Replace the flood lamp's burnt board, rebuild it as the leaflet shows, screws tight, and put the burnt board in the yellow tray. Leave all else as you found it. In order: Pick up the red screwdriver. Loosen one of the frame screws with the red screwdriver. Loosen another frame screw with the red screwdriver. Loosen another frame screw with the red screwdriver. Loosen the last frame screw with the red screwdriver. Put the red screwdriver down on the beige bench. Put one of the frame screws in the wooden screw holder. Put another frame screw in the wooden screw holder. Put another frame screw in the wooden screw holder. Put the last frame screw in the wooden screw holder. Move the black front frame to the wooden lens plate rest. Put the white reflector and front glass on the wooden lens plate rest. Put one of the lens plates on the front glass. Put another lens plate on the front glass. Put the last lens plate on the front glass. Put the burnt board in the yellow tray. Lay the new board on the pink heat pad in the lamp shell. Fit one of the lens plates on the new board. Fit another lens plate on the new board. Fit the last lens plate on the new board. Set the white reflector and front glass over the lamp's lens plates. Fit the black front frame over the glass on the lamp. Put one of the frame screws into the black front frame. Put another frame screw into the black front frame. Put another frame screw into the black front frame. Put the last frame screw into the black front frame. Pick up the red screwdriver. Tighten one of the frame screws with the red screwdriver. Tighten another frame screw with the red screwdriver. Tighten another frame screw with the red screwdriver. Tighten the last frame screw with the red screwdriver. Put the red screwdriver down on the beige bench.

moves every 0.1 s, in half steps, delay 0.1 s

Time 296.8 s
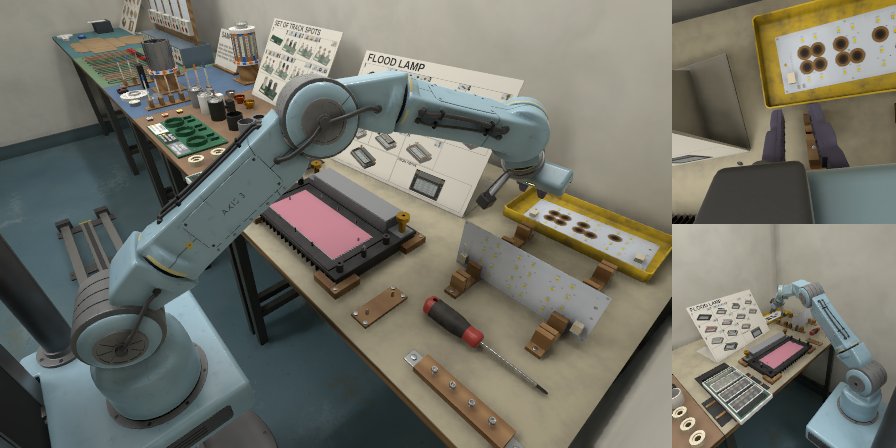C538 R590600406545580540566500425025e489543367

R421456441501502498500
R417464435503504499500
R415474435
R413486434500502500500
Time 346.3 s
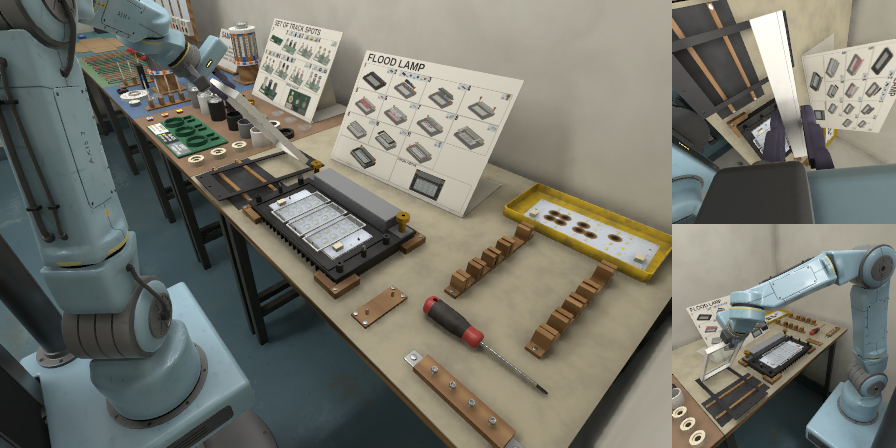C538 R436565456550578538562437547017e416508358

R537428463503536497500
R546444455503542499500
R547460453503542499500
R547476453501544496500
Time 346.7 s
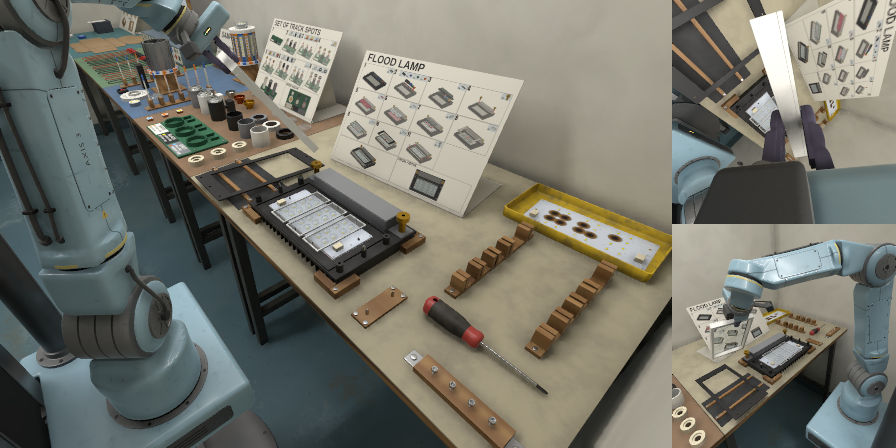C538 R443551449558577525571437531017e416507355

R548484451501544496500
R545492453501544498500
R546496451501546498500
R544502455501544496500
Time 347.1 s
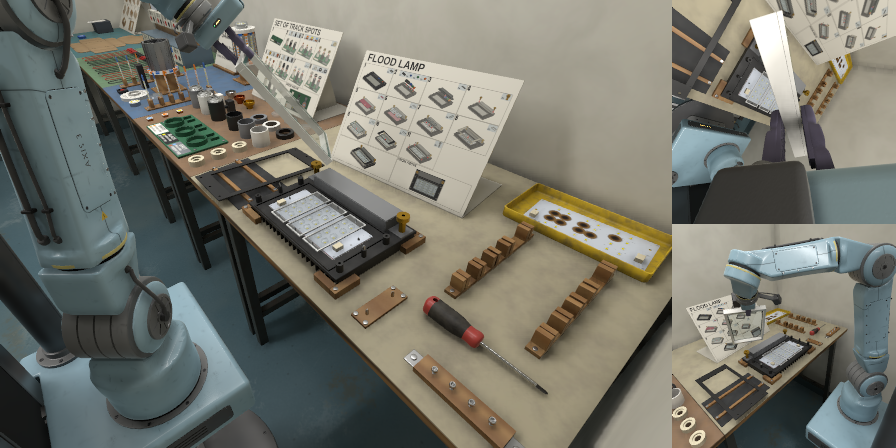C538 R454547438563578503577437505017e417507355

R546504451501544496500
R544508450501544496500
R543512452501544496500
R544514455499544497500
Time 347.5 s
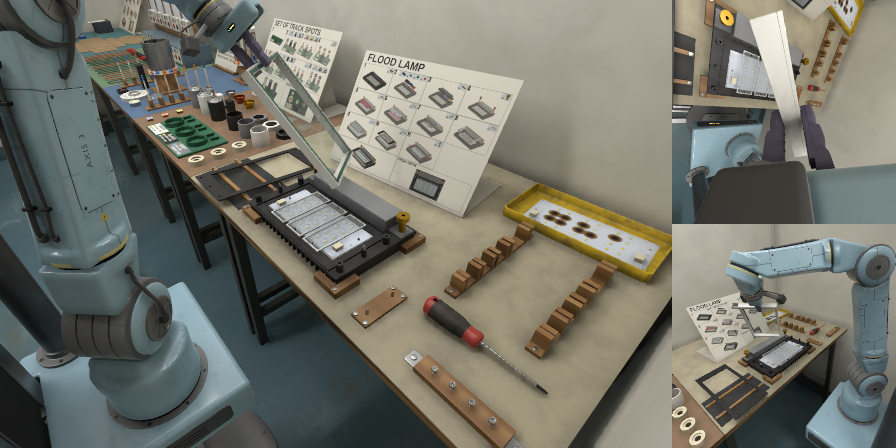C538 R463548427561577482574437478017e419508356

R543518452499544497500
R541522453499542497500
R541524453499542497500
R539528457499540497500
